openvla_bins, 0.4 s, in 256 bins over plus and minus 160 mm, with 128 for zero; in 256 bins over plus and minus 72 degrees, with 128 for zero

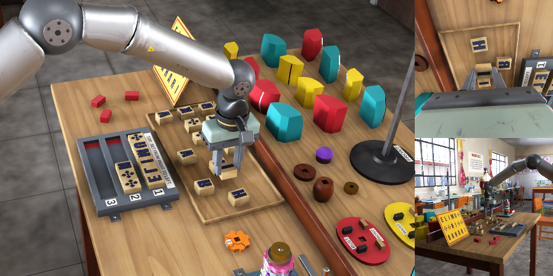R 43 62 1222, -5 78 62, -93 19 -32, 35. Base. Camera 1643, 5 -78 -62

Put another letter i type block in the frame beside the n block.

74 107 126 129 131 126 60 128 128 128
